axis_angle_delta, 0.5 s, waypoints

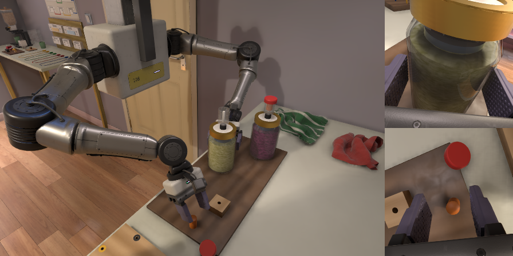R 608 -352 85, 50 -11 -86, -21 -98 0, 50. L 517 -58 94, 35 -93 -9, -93 -35 0, 94. Base. Camera 856 -674 595, -52 67 -53, 80 60 -2

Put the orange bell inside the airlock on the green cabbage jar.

right position: -0.1 0.0 -2.8; gripper: 3.3
left position: 0.0 0.0 0.0
base: 0.0 0.0 0.0
